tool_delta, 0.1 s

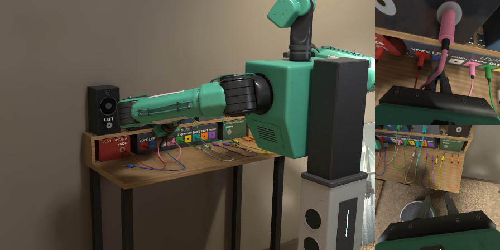R 435 349 2165, -38 88 27, 59 0 81, 37. L -126 582 2151, -36 77 52, 82 0 57, 12. Base. Camera 632, 0 22 97, 100 -1 0

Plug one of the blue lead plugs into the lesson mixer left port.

R500500500 L502500501500500500488 B500500500
